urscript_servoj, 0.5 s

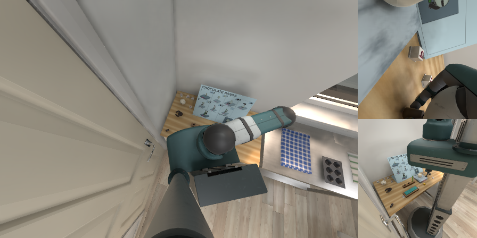R joints 80 94 114 -78 -55, 102 -363 18, -42 -47 -78, 77 -64 -3, 5, tips 15 32 124, 16 60 125, 6 44 69. Torso joints 961. Base. Camera -5 163 1027, 36 -6 -93, -17 -98 0
servoj([1.4047, 1.6371, 1.9826, -1.3540, -0.9620])
rq_move(242)
set_thumb([0.015, 0.032, 0.124])
set_index([0.016, 0.060, 0.125])
set_middle([0.006, 0.044, 0.069])
set_torso([0.961])
set_base([0.000, 0.000, 0.0000])

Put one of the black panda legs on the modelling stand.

servoj([1.4061, 1.5743, 2.0552, -1.3639, -0.9627])
rq_move(255)
set_thumb([0.016, 0.039, 0.122])
set_index([0.016, 0.054, 0.123])
set_middle([0.006, 0.044, 0.064])
set_base([0.000, 0.000, 0.0003])
